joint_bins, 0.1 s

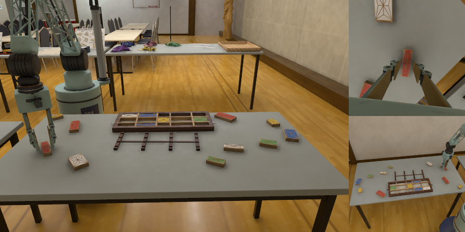R joints 39 35 116 0 29 -25, 558 -427 38, 0 0 -100, -24 -97 0, 46. Torso joints 12. Base. Camera 1622 -699 585, -65 65 -41, 71 71 0

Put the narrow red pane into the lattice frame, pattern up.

128 128 128 128 128 128 31 128 128 128 128
